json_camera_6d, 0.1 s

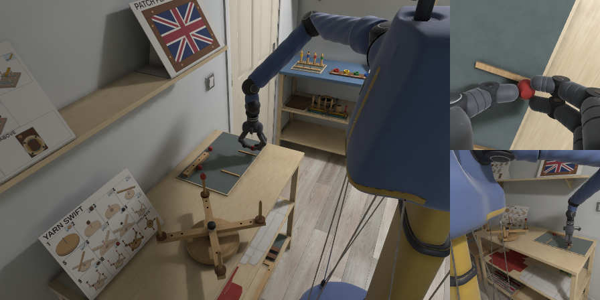R 153 -10 1837, 5 81 58, 97 9 -21, 14, tips 0 -20 158, 15 16 160, -15 16 160. Base. Camera 1112, -4 -82 -58
{"arm": {"position": [0.153, -0.010, 1.837], "rotation": [0.223, -0.572, 0.789, 0.974, 0.090, -0.209], "gripper": 0.014, "thumb": [0.000, -0.020, 0.158], "index": [0.015, 0.016, 0.160], "middle": [-0.015, 0.016, 0.160]}, "base": [0.000, 0.000, 0.000]}

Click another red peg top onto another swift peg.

{"arm": {"position": [0.150, -0.002, 1.780], "rotation": [0.222, -0.573, 0.789, 0.974, 0.086, -0.211], "gripper": 0.010, "thumb": [0.000, -0.018, 0.157], "index": [0.015, 0.013, 0.158], "middle": [-0.015, 0.015, 0.159]}, "base": [0.000, 0.000, 0.000]}
